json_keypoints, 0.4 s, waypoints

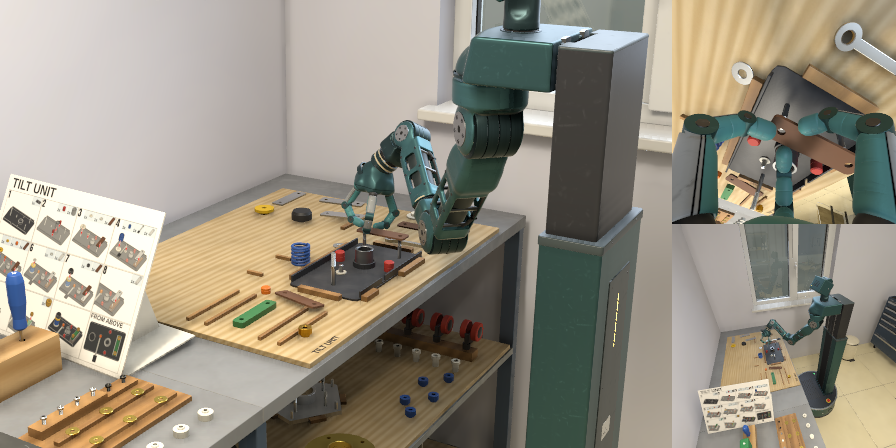R 478 -274 846, 8 19 -98, -100 4 -8, 30, tips 0 -18 132, 22 13 135, -24 14 137. Base. Camera -614 1667 1629, 49 -81 -33, -86 -52 0
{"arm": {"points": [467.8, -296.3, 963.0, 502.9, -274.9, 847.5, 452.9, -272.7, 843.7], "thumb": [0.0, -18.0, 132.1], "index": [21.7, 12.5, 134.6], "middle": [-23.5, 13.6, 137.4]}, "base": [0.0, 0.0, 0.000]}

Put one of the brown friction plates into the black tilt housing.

{"arm": {"points": [467.8, -295.5, 955.8, 496.0, -274.1, 839.8, 460.4, -272.5, 836.9], "thumb": [0.0, -17.8, 132.0], "index": [12.1, 6.7, 130.1], "middle": [-11.3, 6.4, 129.3]}, "base": [0.1, 0.0, 0.000]}
